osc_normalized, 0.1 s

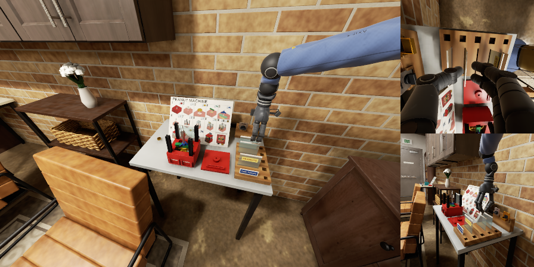R 724 -260 132, -9 1 -100, -98 17 9, 16, tips 0 -20 177, 15 18 178, -15 19 178. Base. Head 4 37. Camera 136 -7 585, 80 6 -60, 7 -100 -1

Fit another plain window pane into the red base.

[-0.003, -0.004, -0.058, 0.014, 0.000, 0.000, 0.79, 0.000, 0.000, 0.000, 0.000, 0.000, 0.000, 0.000, 0.000, 0.000, 0.000, 0.000, 0.000, 0.000, 0.000]
